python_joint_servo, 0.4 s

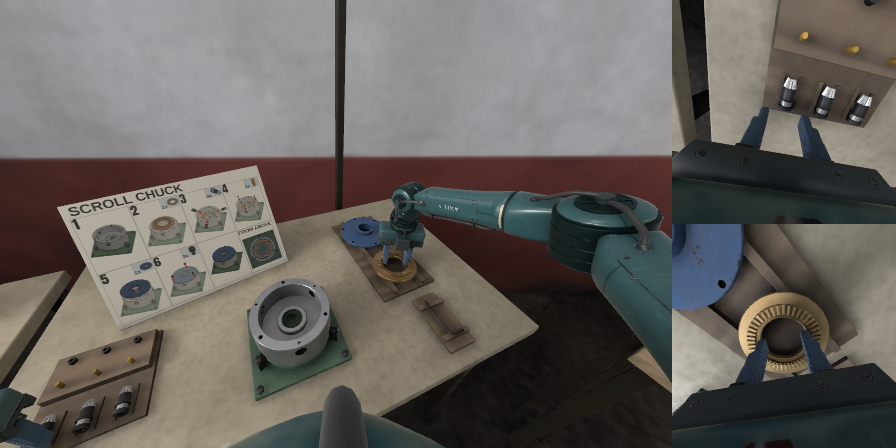R joints 89 21 -109 60 -81 72 -136, 584 -159 46, 0 0 -100, -9 -100 0, 46. L joints 78 122 -105 129 78 -66 32, 175 479 50, 0 0 -100, 40 -92 0, 42. Torso joints 431. Base. Camera 116 2 523, 80 2 -60, 2 -100 0
right.servo_j([1.548, 0.362, -1.909, 1.052, -1.416, 1.261, -2.377])
right.gripper.move(0.046)
left.servo_j([1.353, 2.134, -1.833, 2.259, 1.369, -1.156, 0.565])
left.gripper.move(0.042)
torso.move(0.431)
base.move(0.000, 0.000, 0.000)

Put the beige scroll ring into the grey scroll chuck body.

right.servo_j([1.542, 0.360, -1.910, 1.048, -1.418, 1.257, -2.378])
right.gripper.move(0.070)
